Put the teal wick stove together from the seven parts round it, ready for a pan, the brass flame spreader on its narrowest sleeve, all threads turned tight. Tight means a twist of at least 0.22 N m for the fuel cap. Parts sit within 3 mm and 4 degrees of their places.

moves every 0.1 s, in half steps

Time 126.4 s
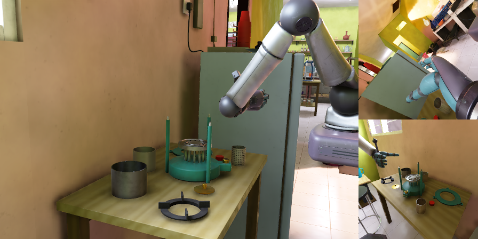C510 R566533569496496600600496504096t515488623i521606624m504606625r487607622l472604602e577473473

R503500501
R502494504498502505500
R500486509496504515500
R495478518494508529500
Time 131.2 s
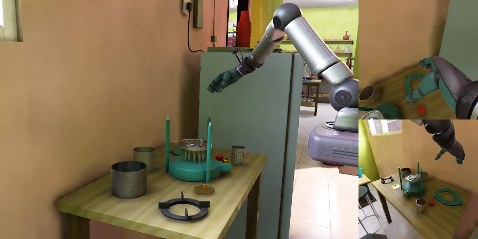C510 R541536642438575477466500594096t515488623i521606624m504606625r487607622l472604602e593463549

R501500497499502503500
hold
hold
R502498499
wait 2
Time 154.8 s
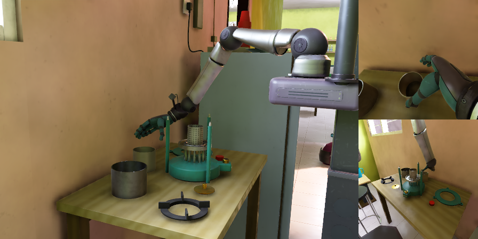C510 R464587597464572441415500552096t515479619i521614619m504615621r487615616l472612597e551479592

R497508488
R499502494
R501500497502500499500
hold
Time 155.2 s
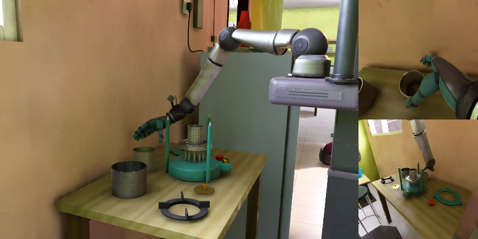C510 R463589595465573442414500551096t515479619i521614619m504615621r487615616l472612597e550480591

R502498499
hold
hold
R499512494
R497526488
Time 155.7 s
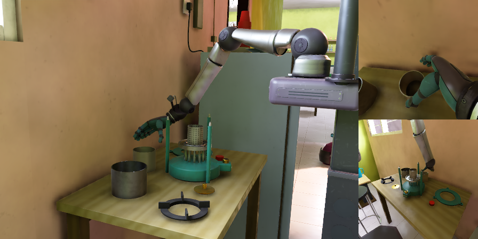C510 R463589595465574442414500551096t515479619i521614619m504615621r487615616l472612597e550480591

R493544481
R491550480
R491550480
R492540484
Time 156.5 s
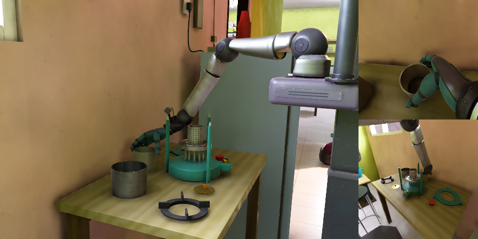C510 R461601590465573442414500551096t515479619i521614619m504615621r487615616l472612597e547491589

R501502497
hold
hold
hold
Rt500505503i500496503m500494503r500496503l500490507
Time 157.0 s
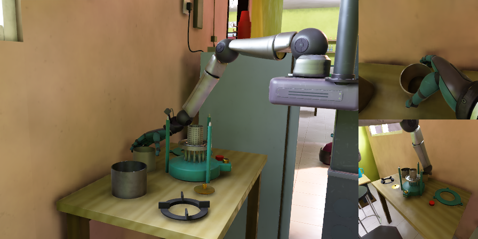C510 R461602590465574442414500551096t515479619i521614619m504615621r487615616l472612597e547492589

Rt500507504
Rt500507504i500495503r500496503
Rt500508503i500493503m500495502r500495503l500497502
Rt500507502i500494503m500496502r500495502l500496502
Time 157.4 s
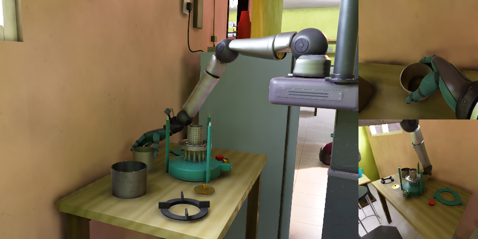C510 R461602590465574442414500551096t515487623i521609623m504608624r487610620l472602604e547492589

Rt500501500i500499500m500496501r500494501
R502498499m500496501r500495500
Rt500498500m500495500r500494500
Ri500501500m500495500r500494500l500503498
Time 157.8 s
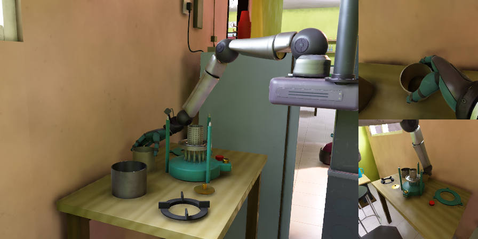C510 R461602590465574442414500551096t515487623i521607623m504603625r487603621l472598605e547492589

Rt501501500m500501500r500499500l500502499
Rt501521505i500492503m500497501
Rt501541505i499481504m500491501
R502496499t501553502i499472505m500484501
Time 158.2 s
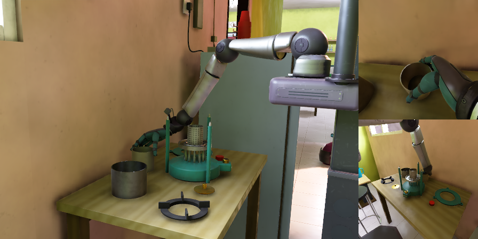C510 R460602590465573442414500551096t516490624i521609623m504605625r487602621l472601604e547492589

R502482499m500481500r501492502
R503468501t500545499i499471506m500477500r501488502l500498501e506474508
R504460509t500544498
R508462523i499470505r501491501
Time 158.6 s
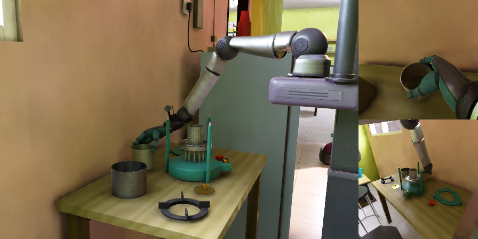C510 R461598591465574442414500551095t516496625i522607624m503604626r487600622l472599605e548488590

R516460539500504500500
R526454554500510500500
R540438565500522500500
R554426572500532500500t499546499m502479499r501491501
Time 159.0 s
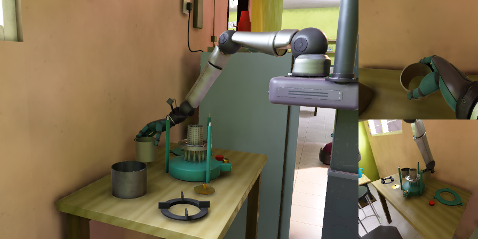C510 R464591599462574444417500556094t516495625i522605624m503603626r487600622l472599605e551481592

R567416566499540503500
R575412555498544501500
R583410540500546500500
R586410528500546500500
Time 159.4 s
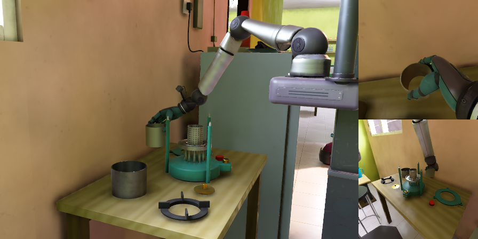C510 R475576610449573455433500575094t515495625i522605624m504603626r487599622l472599605e563465597

R591410514500546500500
R596412506500546500500
R596412492500546500500
R597414481500546500500e499390419
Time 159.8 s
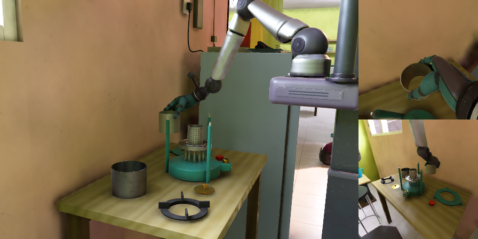C510 R490562612439573470456499590094t515495625i522605624m504603626r487599622l472599605e567445589

R594418464500546500500e497396409
R592422452500546500500
R587432432500546500500
R580442418500546500500t499546499i497473504
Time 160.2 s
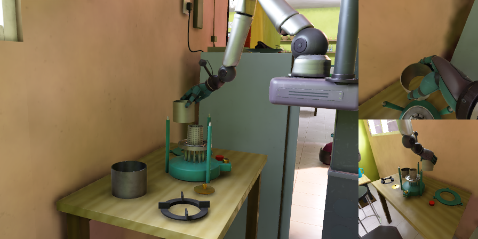C510 R506548606433573488482499598094t515495625i522605624m504603626r487599622l472599605e567428574

R566460400498546501500
R550476390498544501500
R532496390500538500500
R515508400500532500500
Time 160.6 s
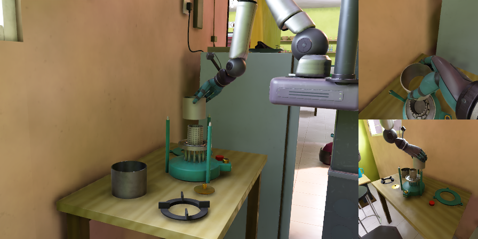C510 R515543589432573505507500600094t514495625i521605624m503603626r487599622l472599605e562421558

R503514423500522500500
R498512448500514500500
R499508470500508500500
R499504485
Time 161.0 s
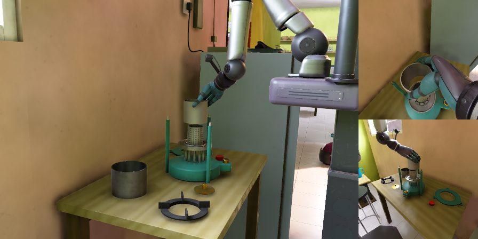C510 R515546579433573513518500598094t514495625i521605624m503603626r487599622l472599605e555423551

hold
R501500497
hold
hold
R505510496502500504500t500545499m502479499r502490501
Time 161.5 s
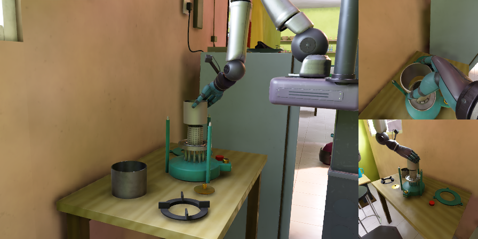C510 R515546578433573513519500598094t514495625i521605624m503603626r487599622l472599605e554424551

R506522493503500505500
R507538492
R505546496
R504558498
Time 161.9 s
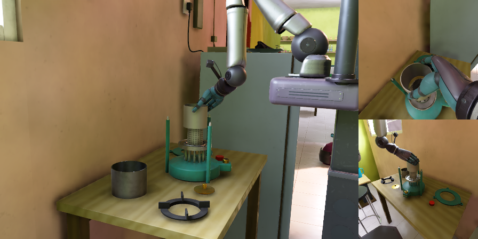C510 R515551577432572514519499598094t514495625i521605624m504603626r487599622l472599605e548430553

R503568501
R504574500
R503570501
R504558500
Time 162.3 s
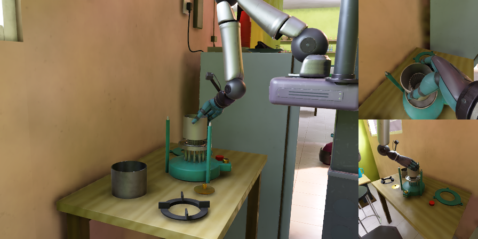C510 R515563577432572514519499598094t514495625i521605624m504603626r487599622l472599605e539443557

R504542500
R504528500
R503520501
hold
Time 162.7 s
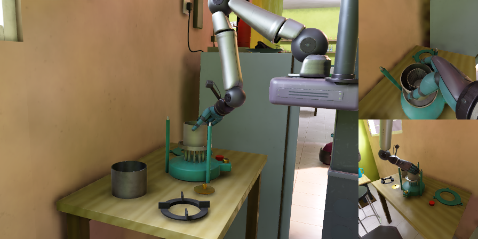C510 R516569577432572514519499598094t514495625i521605624m504603626r487599622l472599605e535450559

R502508499
Rt501544500m502479500
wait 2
R502500499t500522502i498487503m501489500r500495501
R502498499t499500500i499500500m499500500r500501500
Rt500498500i500502499m500502500r500502500l500502499
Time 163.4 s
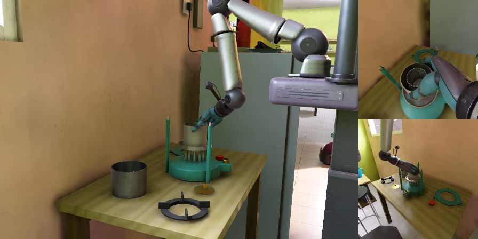C510 R516570577432572514519499598096t514493624i521606624m504603626r487600622l472599605e535451559

Rt500497500i500504498m500504499r500504500l500505497
Rt500493498i500506496m501507497r500510498l500507496
Rt501492496i500507495m501507496r501510497
Ri500505497m500503498l500504498
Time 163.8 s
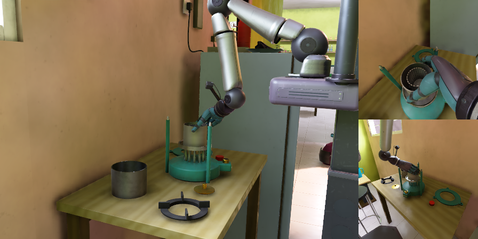C510 R516570577432572514519499598096t515486622i521612620m504610623r487609620l472605602e535451559

Rt500497498i500499501r500502499l500503498
Ri500496503
hold
R504498503
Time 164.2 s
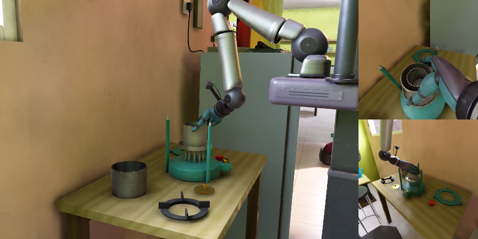C510 R516570577432572514519499598096t515483620i521611621m504611623r487611619l473606601e535451559

hold
hold
Rt501500500
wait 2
R508484498t500492496i500513491m500513491r501508494l499511491
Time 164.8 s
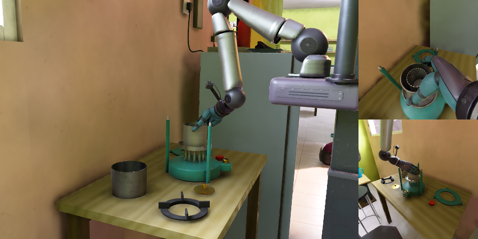C510 R516570577432572514519499598096t515483620i521610622m504611623r487611619l473606601e535451559

R516468497t502483490i500515489m500515489r500519486l498516486
R524452495t499483488i500516488r500517487
R531444494t498490492m500509493
R530438493t499496494l498505495
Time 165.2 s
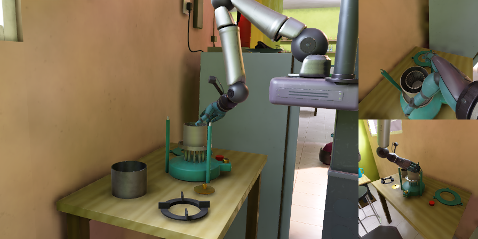C510 R519564577432572514519499598096t515466609i521627609m504626611r487629606l471622588e538445558

R526440490t500499498
R508452480l499502497
R486468471501498502500
R459482455501494502500
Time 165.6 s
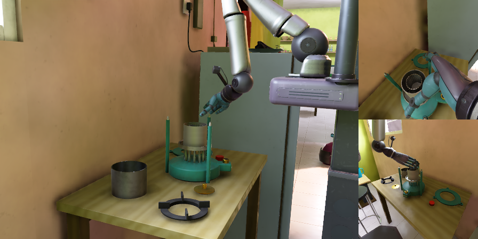C510 R521555574431572514519499598096t515465607i521629608m504630609r487630605l470622587e543436555

R438492443502490499500
R418500430502484499500
R408506422502480499500
R402514418502476499500
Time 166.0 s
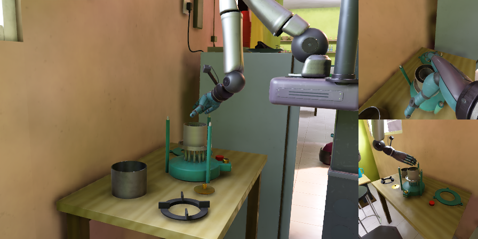C510 R508555563431572509511498599096t515465607i521629608m504630609r487630605l470622587e540435547

R400520419502476499500
R399526422502476499500
R397532423503476501500
R399538426504474500500
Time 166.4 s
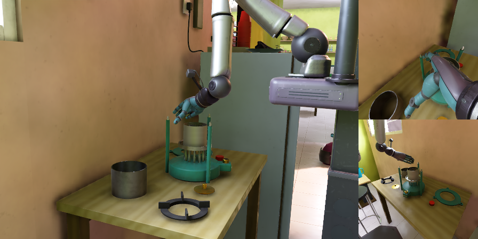C510 R490559549431572500497496600096t515465607i521629608m504630609r487630605l470622587e535440541

R400544428504474500500
R401550432504474498500
R403558435502476499500
R408568442502476499500
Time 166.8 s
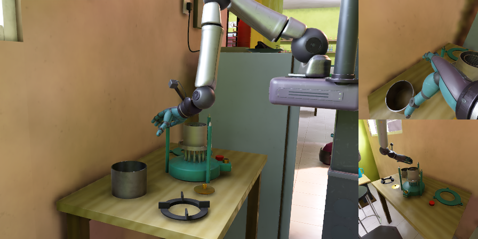C510 R473567537432573492482494598096t515465607i521629608m504630609r487630605l470622587e528450535

R413576448502478499500
R427576462503480501500
R442570472503484501500
R462556485501488502500
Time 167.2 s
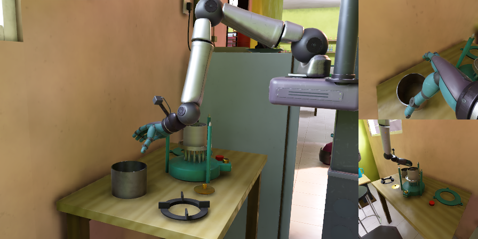C510 R459580529433573485470493595096t515465607i521629608m504630609r487630605l470622587e522464532

R478540491500492500500
R489524496
R495512498
R500506500
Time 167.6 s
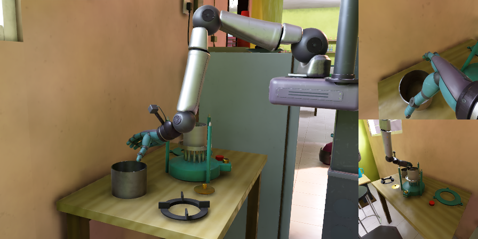C510 R456586527434573483467493594096t515465607i521629608m504630609r487630605l470622587e520469531

hold
hold
hold
R496510500
R489526496
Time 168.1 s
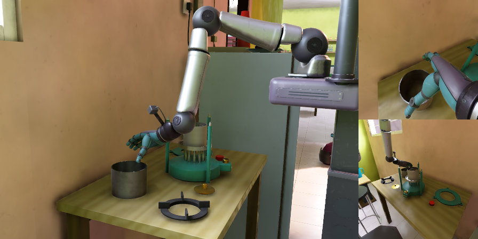C510 R455587527434573483467493594096t515465607i521629608m504630609r487630605l470622587e520470531

R481544493
R479554492
R480550494
R483542497
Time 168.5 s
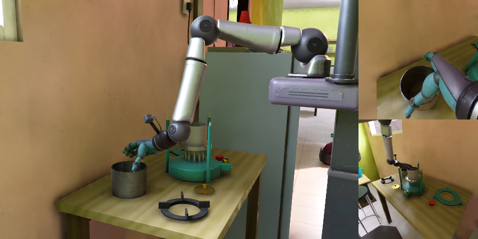C510 R451595526434573483467493594096t515465607i521629608m504630609r487630605l470622587e519479530

R488530497
R493522499
R497512499
R500508500
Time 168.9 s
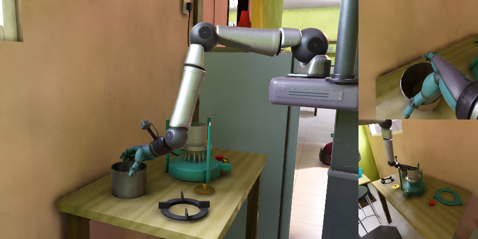C510 R449599526434573482467493594096t517464607i521629608m504630609r487630605l470622587e518483529

hold
R502506499t497501500
Rt496501500
Rt495501500
hold
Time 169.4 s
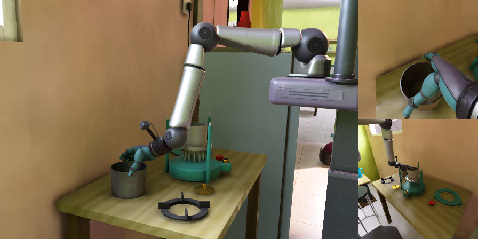C510 R449599525434573482467494594096t518463606i521629608m504630609r487630605l470622587e518483529

Rt494502501
Rt480507505m500494508r499494507
Rt479507505m500490508r499487508
Rt479509505m500486507r499482509
R505510502t481513505m500483506r500482507
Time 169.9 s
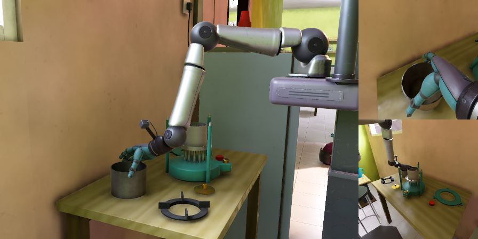C510 R449599525434573481467495594096t509468612i521629608m504620617r486617613l470622587e518483529

Rt485521508m500485505r501482505
Rt487527509m500486505r501481505
Rt487530508m500483504
Rt485533508r501482505
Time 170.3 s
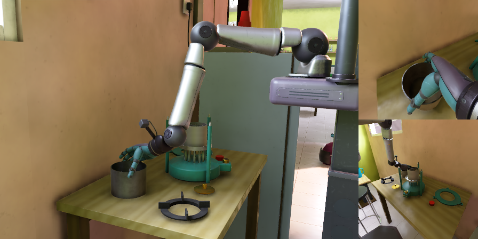C510 R449598525434573482468495594096t509471614i521629608m504614620r486614615l470622587e518483529

Rt484533508m500485503
hold
hold
R507502501
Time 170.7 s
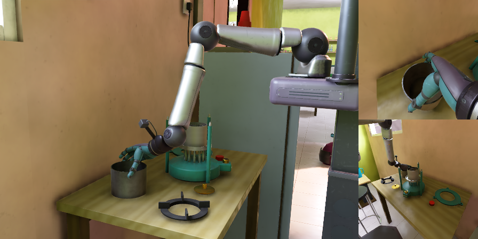C510 R449598525434573482468495594096t507473615i521629608m504615620r486615615l470622587e518483529

R507492501
R507480501
R507470501
R505468502
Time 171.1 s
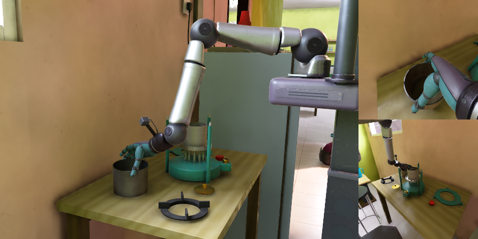C510 R449595526434573482467494594096t498474613i521629608m503615620r485616614l470623586e518480529

R505470502l500501500
R505480502t496529509
R504486503
Rt497530510
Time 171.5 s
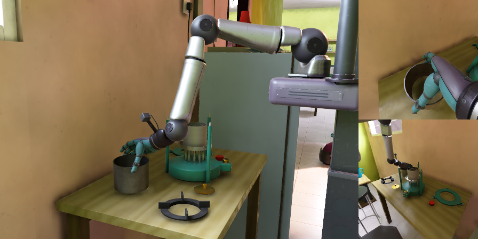C510 R450592526434573483467493594096t497474613i521629608m503615620r485616614l470623586e519477530

Rt498530510
Rr501480505
hold
Rt497524506m500490501
Rt496526506m500489502
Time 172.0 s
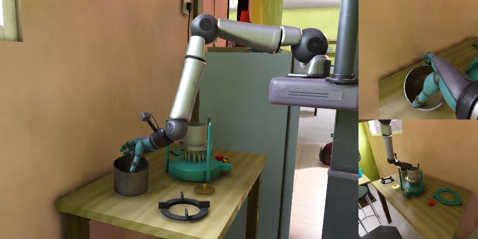C510 R449592526434573482467493594096t497484618i521629608m504607622r486610617l470623586e519477530

R503502501t497512503m500494501r500493502
R502506499t501500500m500501500r500499500
R503512501t501497498i500502498m500503498r500502499
R504516498t501495497m500505497r500504497
